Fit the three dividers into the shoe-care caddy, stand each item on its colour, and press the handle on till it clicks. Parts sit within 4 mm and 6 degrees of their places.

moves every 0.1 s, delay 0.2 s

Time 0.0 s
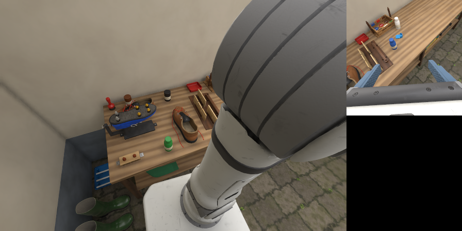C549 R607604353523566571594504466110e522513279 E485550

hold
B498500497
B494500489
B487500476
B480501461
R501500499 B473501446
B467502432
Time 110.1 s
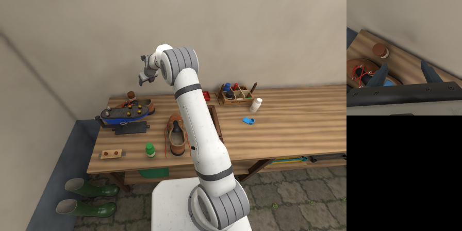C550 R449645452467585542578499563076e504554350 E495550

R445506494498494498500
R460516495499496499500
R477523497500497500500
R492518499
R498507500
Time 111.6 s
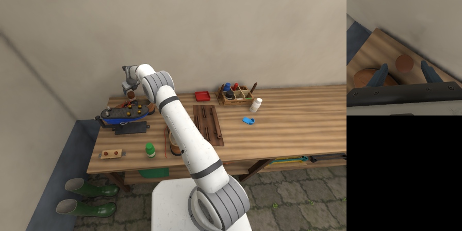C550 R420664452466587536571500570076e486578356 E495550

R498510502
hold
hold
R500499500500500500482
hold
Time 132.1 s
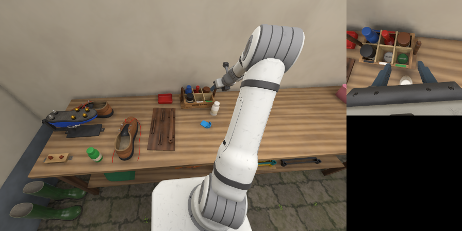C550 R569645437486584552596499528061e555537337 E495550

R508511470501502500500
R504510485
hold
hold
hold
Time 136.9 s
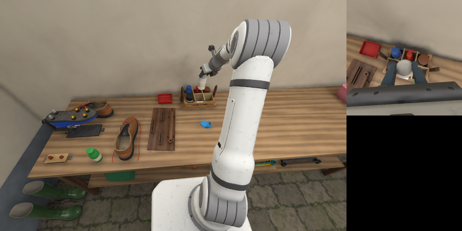C550 R545626447477583551591499541035e545534335 E495550

hold
R501512500
R501525500
R501541500
R500548500
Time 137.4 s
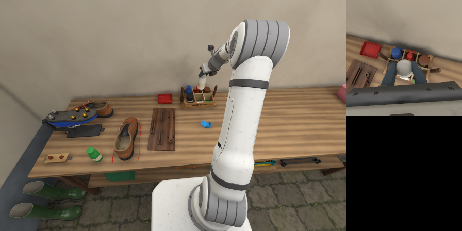C550 R545626447477583552591499541035e545534336 E495550

R501553499
R501552499
R501545499
R500536499
R500525499
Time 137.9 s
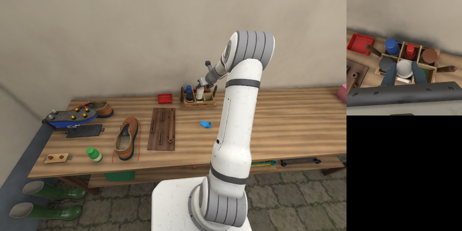C550 R545651447477583551591500541035e547543346 E495550

R500517499
R500507500
R500502500
hold
hold
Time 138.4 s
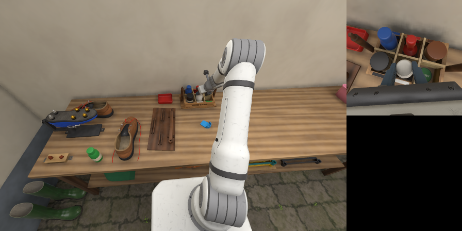C550 R545663447477583551591499542035e548549351 E495550

R500501500500500500510
hold
hold
R500499500
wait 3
R499487500
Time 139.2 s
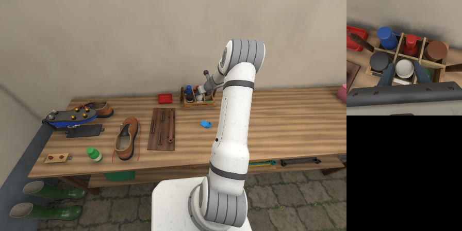C550 R545663447477583551591499541045e548549351 E495550

R498474498500499500515
R491460493500498500500
R483456487500496500500
R470462479500493500500
R459475470500490500500
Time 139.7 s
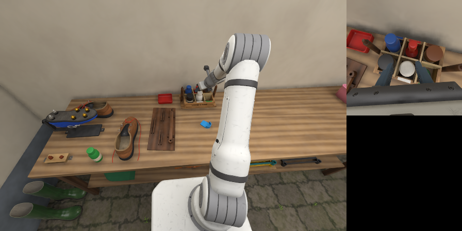C550 R543653445476583551590499543055e546544347 E495550

R453489465499488500500
R451496464499488500500
R450500464500488500500
R450501463500488500500
R451501463500488500500
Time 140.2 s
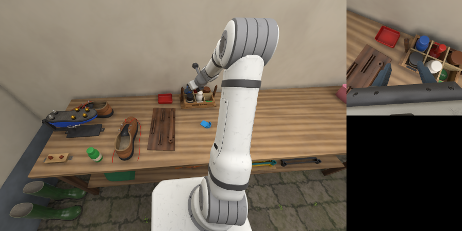C550 R525643432469583546583499556060e539533335 E495550

R451501463500488500500
R451501463499488500500
R451500463499487501500
R451500463499487501500
R451501463500488501500
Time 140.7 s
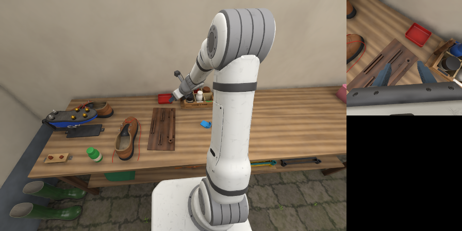C550 R498644411460583538568499573060e530527326 E495550

R450501463500488500500
R451500463500488500500
R452500463500488500500
R452500463500488500500
R451501463499488500500
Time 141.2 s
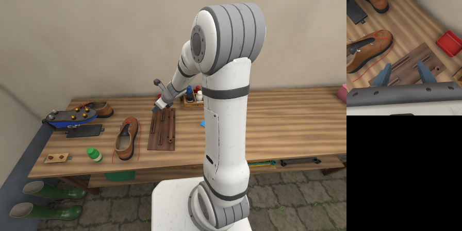C550 R473644393453583529551499586060e521524319 E495550

R451501463499488501500
R451501463500488501500
R452500462500487501500
R452500462500487500500
R452500463499488500500
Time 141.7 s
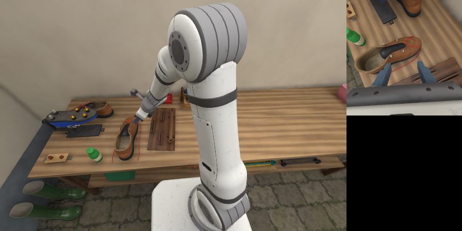C550 R449645374448583519533499595060e512523314 E495550

R451500463499488500500
R452500463500488501500
R452501463500488501500
R452501463500488500500
R452500463500488500500
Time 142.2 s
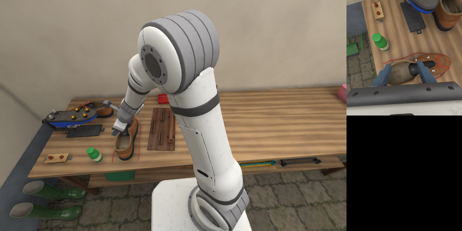C550 R425645355445583507512499599060e502525309 E495550

R454500465500488500500
R463505471499491501500
R473509480499493501500
R487508489
R496503496
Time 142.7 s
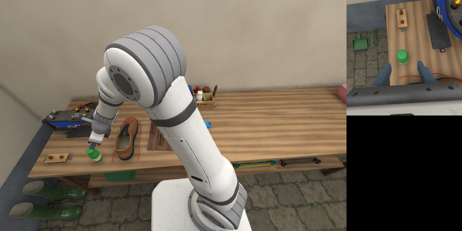C550 R404646339445583498494499600060e490529305 E495550

R500500499500500500500
hold
hold
hold
R494509501500500500490
